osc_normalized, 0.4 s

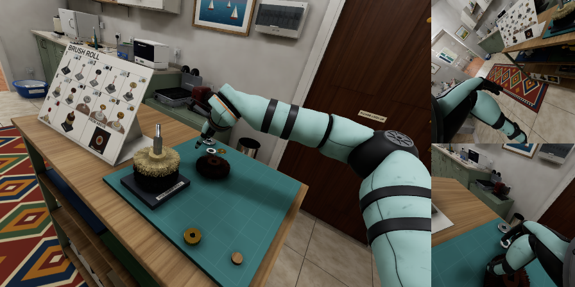R 681 -332 954, 28 25 -93, 64 -77 -1, 32, tips 13 8 105, 13 70 106, 6 36 62. L 343 319 1100, 0 0 -100, -100 0 0, 81, tips 13 10 103, 18 -89 104, 3 -90 105. Base. Head -33 14. Camera 243 -51 1238, 70 -53 -48, -52 -84 17

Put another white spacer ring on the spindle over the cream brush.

[0.123, -0.349, -0.166, -0.003, -0.006, -0.384, 0.20, 0.000, 0.000, 0.000, 0.000, 0.000, 0.000, 0.000, 0.000, 0.000, 0.000, 0.000, 0.000, 0.000, 0.000, 0.000, -1.00, 0.000, 0.000, 0.000, 0.000, 0.000, 0.000, 0.000, 0.000, 0.000, 0.000, 0.000, 0.000, 0.000, 0.000]
